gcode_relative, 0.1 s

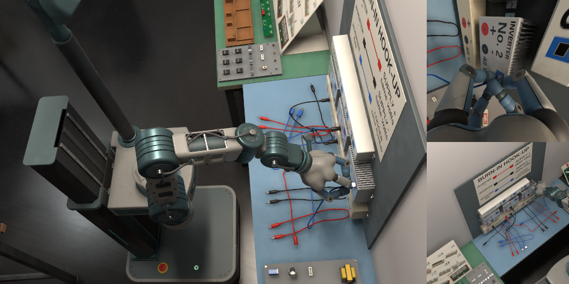R 646 -113 253, 73 -9 -67, 50 -60 62, 0, tips 0 -20 154, 1 0 147, 0 -15 133, -18 0 155. Base. Camera 469 -579 1377, -15 48 -87, 99 3 -16

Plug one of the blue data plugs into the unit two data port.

G91 G1 X0.6 Y-1.0 Z-0.2 A2.5 B0.5 C0.0 S0.0
